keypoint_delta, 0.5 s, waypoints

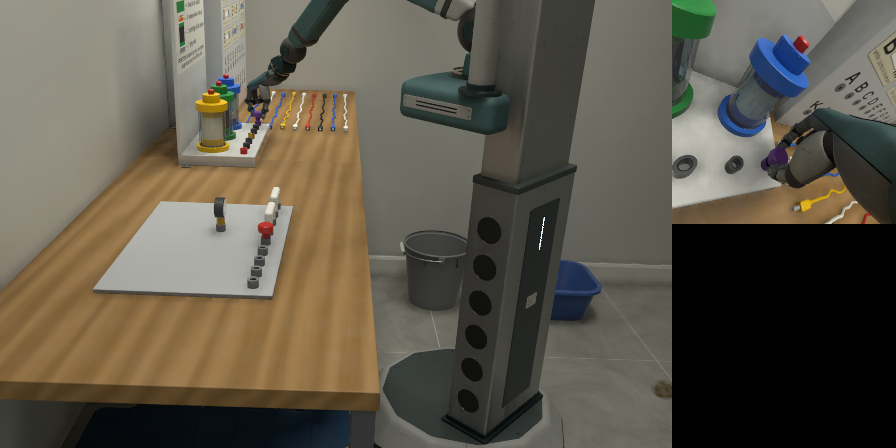R -221 451 2028, -5 100 4, -79 -6 62, 10, tips 14 30 124, 19 65 125, 7 45 63. Base. Camera 518, 1 37 93, 100 -3 0

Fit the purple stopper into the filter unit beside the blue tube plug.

R499518500493500506510501493t504534485i502470486m500500500
